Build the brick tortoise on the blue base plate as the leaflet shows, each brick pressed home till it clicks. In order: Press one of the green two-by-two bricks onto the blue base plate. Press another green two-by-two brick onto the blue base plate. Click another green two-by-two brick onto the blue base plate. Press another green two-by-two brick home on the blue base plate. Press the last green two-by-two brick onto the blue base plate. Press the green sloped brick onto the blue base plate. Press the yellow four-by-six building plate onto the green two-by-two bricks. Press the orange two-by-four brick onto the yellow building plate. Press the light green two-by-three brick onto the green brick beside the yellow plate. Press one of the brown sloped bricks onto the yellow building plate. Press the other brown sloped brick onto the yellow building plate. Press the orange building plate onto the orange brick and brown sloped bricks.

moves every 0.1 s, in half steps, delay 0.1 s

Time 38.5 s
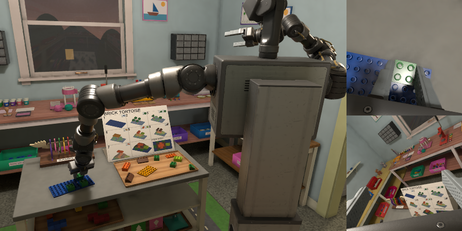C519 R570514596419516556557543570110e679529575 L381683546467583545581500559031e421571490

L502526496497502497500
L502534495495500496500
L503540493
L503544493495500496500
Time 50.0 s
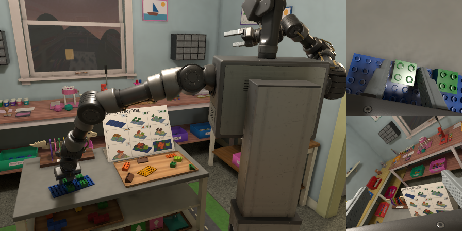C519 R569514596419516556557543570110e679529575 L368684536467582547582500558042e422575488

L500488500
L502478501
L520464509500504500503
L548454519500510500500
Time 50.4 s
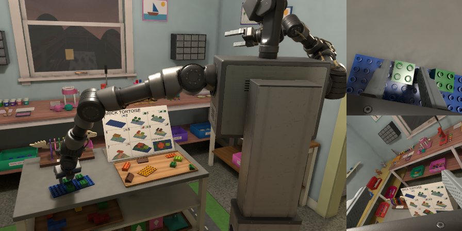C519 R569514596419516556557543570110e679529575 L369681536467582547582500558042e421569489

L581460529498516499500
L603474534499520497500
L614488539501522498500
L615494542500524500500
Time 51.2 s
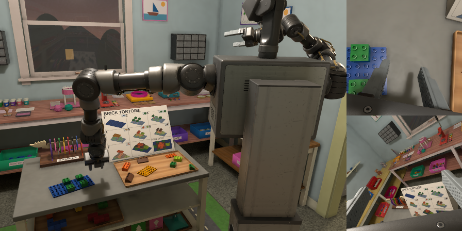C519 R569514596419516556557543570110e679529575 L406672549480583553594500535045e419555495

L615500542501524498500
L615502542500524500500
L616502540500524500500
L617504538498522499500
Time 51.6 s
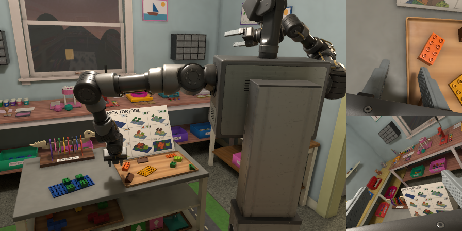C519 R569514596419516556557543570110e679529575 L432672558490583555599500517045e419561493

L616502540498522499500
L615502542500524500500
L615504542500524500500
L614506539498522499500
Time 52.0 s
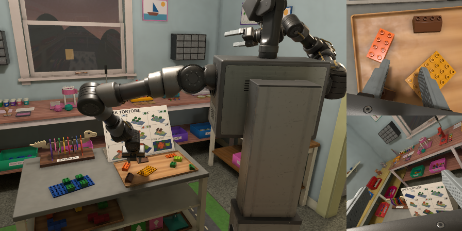C519 R569514596419516556557543570110e679529575 L456672566499583556600501501045e422574492

L614506539499522497500
L616506540501524498500
L612508538500524500500
L612510538500522500500
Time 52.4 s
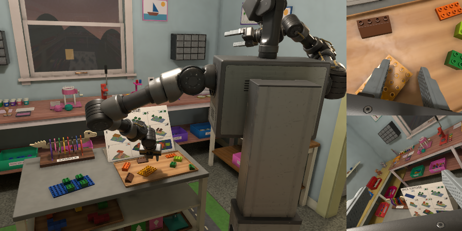C519 R569514596419516556557543570110e679529575 L479673574508583555599500485045e429591496

L605516535498520499500
L592520529498518499500
L563520521500514500500
L536520512500508500500
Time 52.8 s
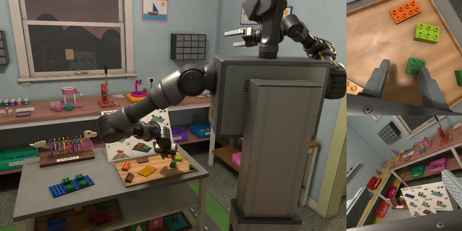C519 R569514596419516556557543570110e679529575 L499675581516583553596500472045e438604504

L514516504
hold
L500502500
hold
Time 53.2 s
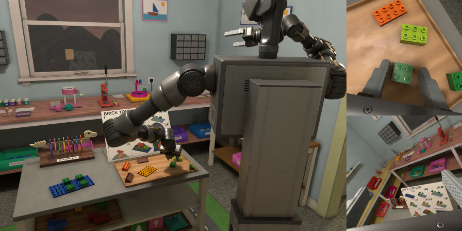C519 R569514596419516556557543570110e679529575 L502677581517584552595500470045e440606504

hold
L500510500
L500516500
L501526498
L501530498
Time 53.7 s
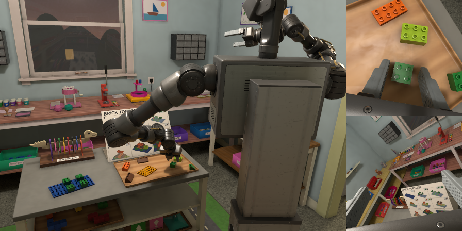C519 R569514596419516556557543570110e679529575 L502679582517584552595500470045e440607504

L501530498
L500522500
hold
hold
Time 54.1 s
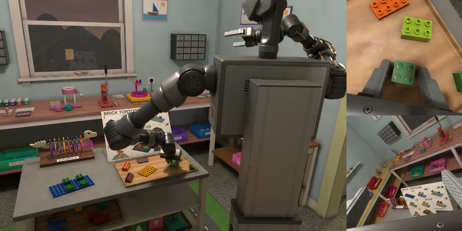C519 R569514596419516556557543570110e679529575 L502684581517584552595500470045e442609503

hold
L500502500500500500460
L500502500500500500460
L500502500500500500460
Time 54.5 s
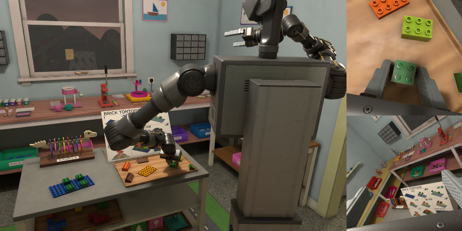C519 R569514596419516556557543570110e679529575 L502684581517584552595500470034e442609503

hold
L498496499
L497484497
L480470491500496500500
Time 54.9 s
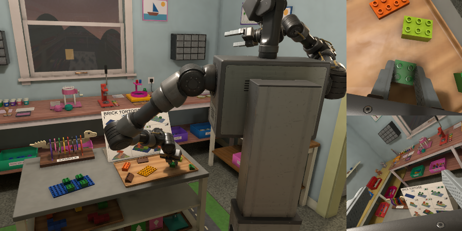C519 R569514596419516556557543570110e679529575 L502683581517584552595500470031e442609503

L451460478500490500500
L421460465500484500500
L400466458500480500500
L391476454500480500500
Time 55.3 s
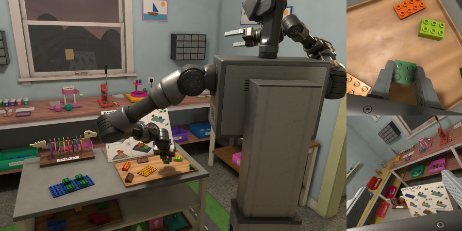C519 R569514596419516556557543570110e679529575 L488675575511584554598500479031e432596498

L389484454500478500500
L386490452500478500500
L386494452500476500500
L386496452500478500500
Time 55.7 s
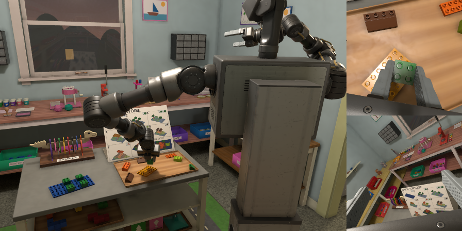C519 R569514596419516556557543570110e679529575 L468672567505584554600500492031e425581493

L386498450500478500500
L384498451502478501500
L386500452501476503500
L386502452499476502500
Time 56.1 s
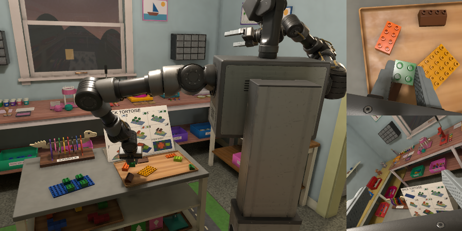C519 R569514596419516556557543570110e679529575 L445671557496583555600499508031e420563492

L386502452500478500500
L386502450500478500500
L385504449500478500500
L385504449499476502500
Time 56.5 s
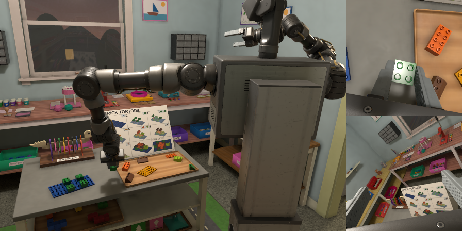C519 R569514596419516556557543570110e679529575 L421671548488584553597499524031e419554495

L386506450499476502500
L386506450499476502500
L386508452500478500500
L386508452500478500500
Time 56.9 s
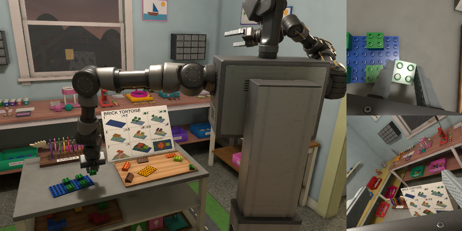C519 R569514596419516556557543570110e679529575 L398671538479584550592500539031e419552496

L386510450499478502500
L391514450499478502500
L397518455499478502500
L421522465500482500500
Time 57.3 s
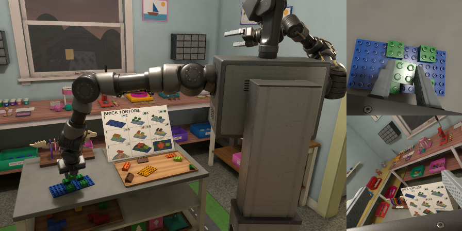C519 R569514596419516556557543570110e679529575 L376673528472584547585500552031e419557492

L451524478
L476520490499496502500
L493512497499498502500
hold
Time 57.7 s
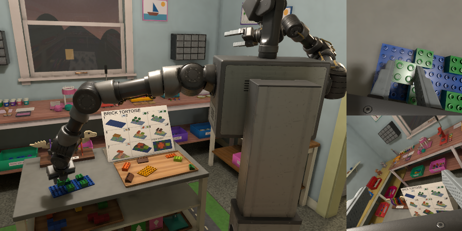C519 R569514596419516556557543570110e679529575 L366677524468584544582500558031e420566488

L502502501
hold
hold
hold
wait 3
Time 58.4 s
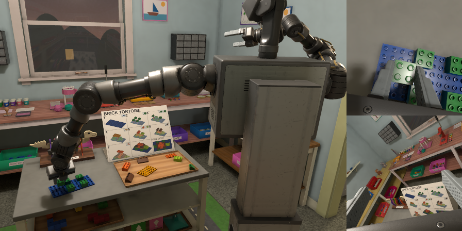C519 R569514596419516556557543570110e679529575 L366677524468584544581500558031e420566488

L502516501
L502528501502500501500
L502528501
L499516502
L501508503
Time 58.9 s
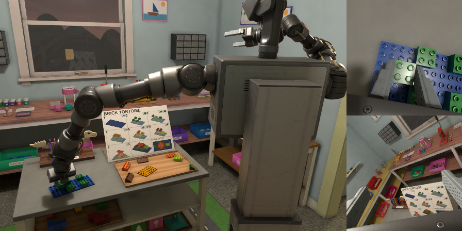C519 R569514596419516556557543570110e679529575 L367681524468583545582500558031e421570486

L502506501
L500506500
L500506500
L500508500
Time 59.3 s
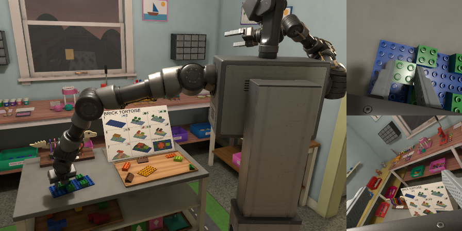C519 R569514596419516556557543570110e679529575 L367682525468583545581500558031e422572486

L500510500
L500512500
L501516498498500499500
L502524496497500497500
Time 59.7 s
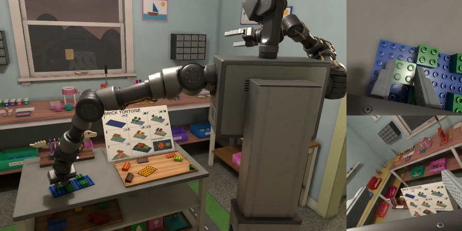C519 R570514596419516556557543570110e679529575 L367683525468583545581500558031e422573486

L502528495
L502532495496500494500
L503536493
L503538493
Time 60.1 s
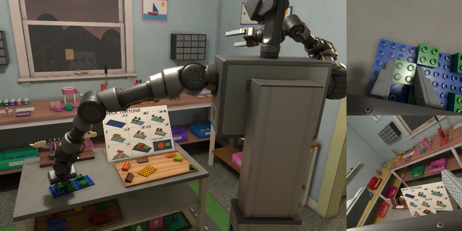C519 R571514596419516556557543570110e679529575 L367683525468583545582500558031e423575485

hold
hold
L502522496497500497500
L500508500500500500511
L499504502
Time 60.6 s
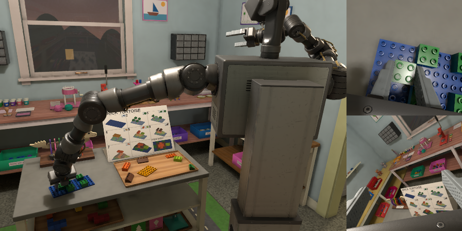C519 R571514596419516556557543570110e679529575 L367683525468583545582500558031e423575485

hold
hold
L503496499
L501488498
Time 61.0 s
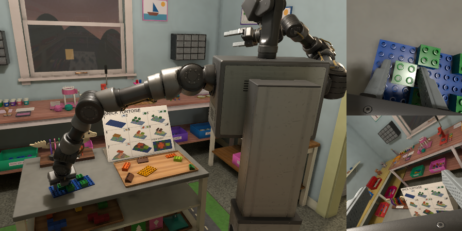C519 R569514596419516556557543570110e678529575 L367684525468583545582500558042e422573485

L502478501
L521466507498508499503
L546460516496518498500
L574464526493528495500
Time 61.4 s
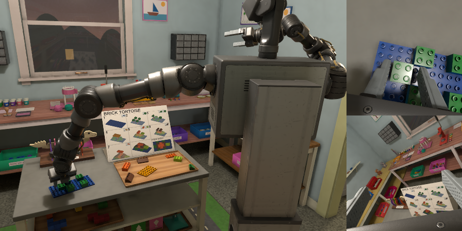C519 R569514596419516556557543570110e679529575 L368680525469583545583500556042e421567487

L593478532492534494500
L601488533491538496500
L603494534489538495500
L603498534489538495500
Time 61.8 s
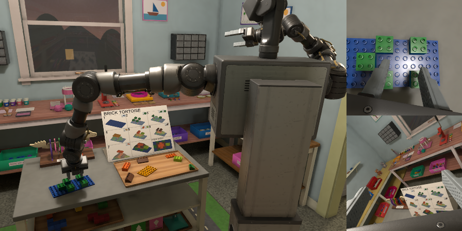C519 R570514596419516556557543570110e679529575 L388673532483587546594501534045e419553494

L604498537491540496500
L603498534490540498500
L605498535489540500500
L604500532487538499500
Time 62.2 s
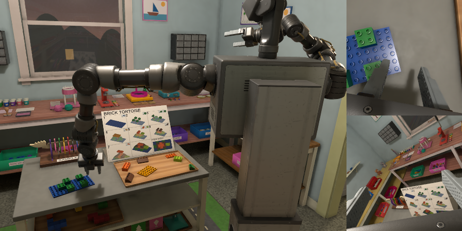C519 R569514596419516556557543570110e679529575 L408673538496591542600501508045e419549498

L603500534489538500500
L601502533489538500500
L604502532489540500500
L602502532488538501500
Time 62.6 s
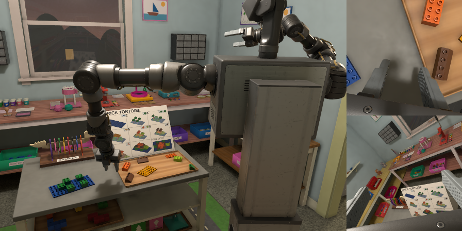C519 R569514596419516556557543570110e679529575 L429672545506594535598501481045e419550498

L604502532489538504500
L602502532489538504500
L602504532489538504500e514598484
L601504529489538504500e523612497
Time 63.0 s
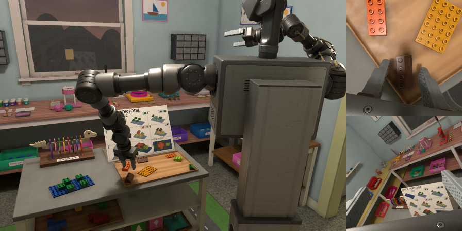C519 R569514596419516556557543570110e679529575 L448672551511596527591501458045e419560495

L603504530489538504500
L603504530490538507500
L603506530490538509500
L605506531490538509500e551584588
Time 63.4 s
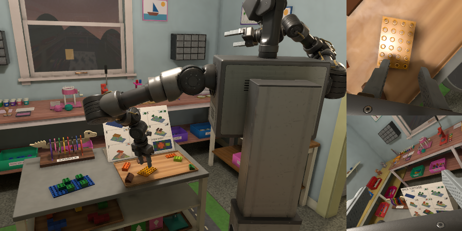C519 R569514596419516556557543570110e679529575 L468673557514597517577500436045e425582498

L602506532492538508500e552558606
L600506531494538508500e553534617
L601506529493538510500e559522624
L601506529493538510500e568512628
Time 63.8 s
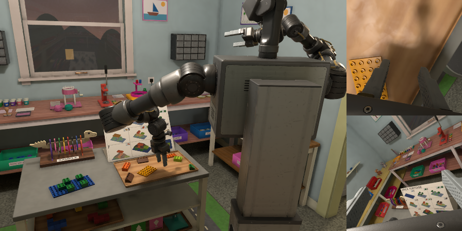C519 R569514596419516556557543570110e679529575 L489673563512599509557501418045e436596518

L601508529493538510500e575504627
L601510529496538509500e583494624
L599512528496538509500e590484618
L593516528496536509500e593482606
